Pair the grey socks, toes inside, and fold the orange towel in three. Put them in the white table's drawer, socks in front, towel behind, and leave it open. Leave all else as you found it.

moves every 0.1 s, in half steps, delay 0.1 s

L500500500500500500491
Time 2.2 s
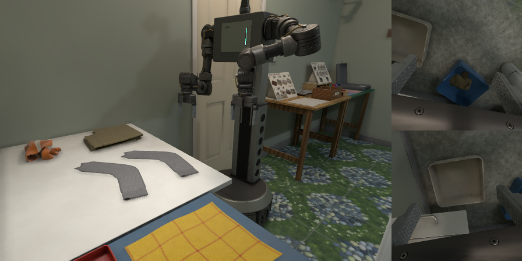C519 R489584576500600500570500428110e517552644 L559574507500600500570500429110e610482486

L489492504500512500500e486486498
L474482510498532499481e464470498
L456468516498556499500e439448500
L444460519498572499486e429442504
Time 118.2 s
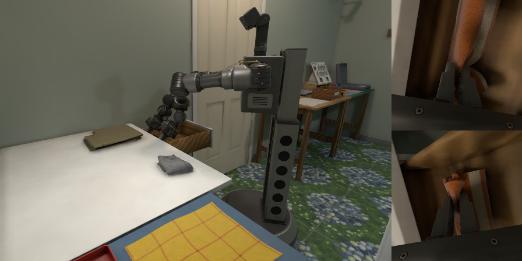C519 R417630603440579491565555552010e503541636 L444630569439579490564556553008e482534530

R527548523526500470500 L530548522524500469500
R525540522525500472500 L529542519523502471500
R526536520522500475510 L525534517523502473510
R520516515516502483508e518540412 L520520513518502479500
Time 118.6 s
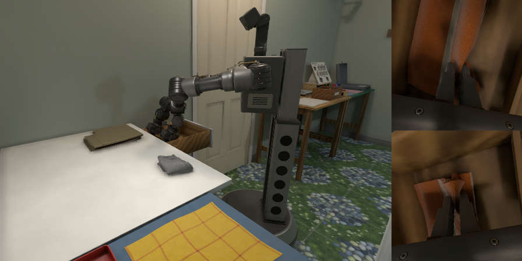C519 R422640607457590504573532560009e504548619 L450640573456590504573533560008e480538522

R516502513511502489519e512522446 L517504512513500486515
R517494512508502492500e501498492 L515488511506500492500
R515482511504500495512e491484535 L513476510504502495500
R509458508503500497500e485468561 L509460508
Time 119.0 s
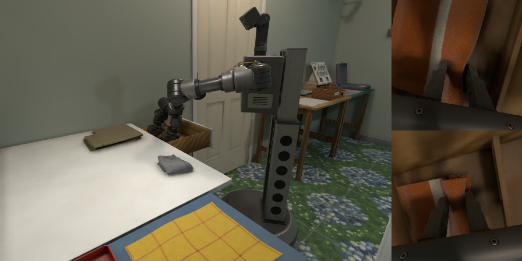C519 R426641609464593511576522561030e505549616 L453640575464593510576522562029e479537519

R505436509 L506442507503500499500
R507414505500498500500 L506418507500500500500
R508398506497500501500 L508398506497500501500
R510390507496500505500 L511390509496500505500
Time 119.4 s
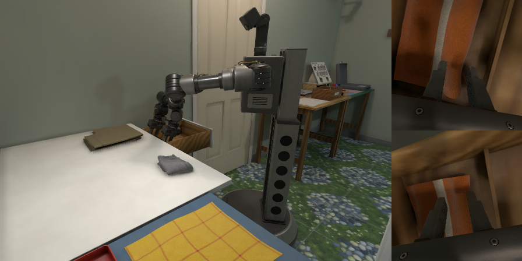C519 R427627611465593512576521562030e501537632 L455627577465593511576521561029e477526517

R511390509495500507500 L511390509495500507500
R511406509493500506500 L509406508495500507500
R506426507494500504500 L507426503496498505505e506442516
R494448504489502504500 L505452478496490498500e502454494
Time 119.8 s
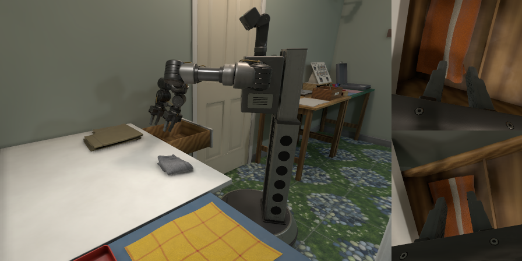C519 R429606613460592508575527561030e502526645 L457606578461592509575526561029e478512520

R481460503482506507500 L501472446498480495511
R472464503476508509500 L501478411499468493500e494460447
R468462504475508509500 L505474387499460491506e495450430
R470462504475506509500 L508470375498456488500e496456418
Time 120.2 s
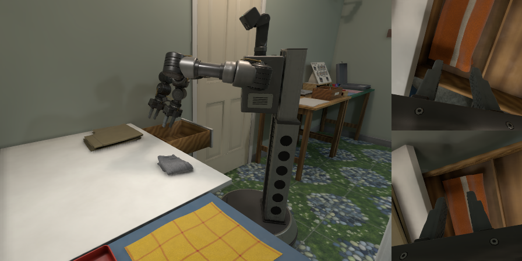C519 R425597613456590498575538554030e504524652 L458599565463593501565525572045e477503510

R474466504477506508500 L508472371499454487505e502450414
R484480502487504505500 L507474368499452487500e506454409
L507476368499452487503e509466402
R499500497499500502500 L508480369499454487500e513478399
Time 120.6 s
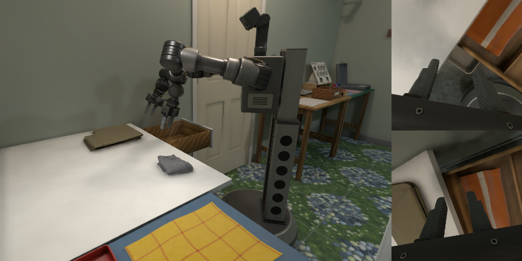C519 R421591614452587488575548546030e505523655 L459593539472596491540520590054e478495491

L508484369498454488500
L508486369498452488500e524486399
L508488371499452487504e530476409
L508490371499452487500e535480408
